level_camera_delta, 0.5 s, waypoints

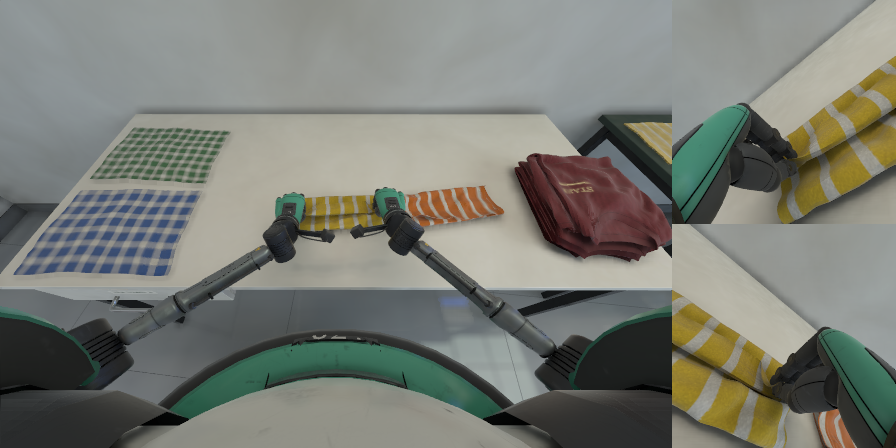R 126 549 416, -2 90 44, -5 -44 90, 0, tips 15 42 124, 22 49 125, 5 48 126, -12 48 122, -28 50 110. L -105 553 400, 0 90 43, 0 43 -90, 0, tips 14 -39 124, 21 -51 126, 4 -51 125, -12 -47 122, -28 -50 109. Base. Head 0 54. Camera 1369, 0 84 54, 100 0 0

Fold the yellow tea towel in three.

R500500500500500500520t500488501i499515500m499515499r500514500l501515500 L500500500500500500519t501508499i500488499m500488500r500485500l501485500
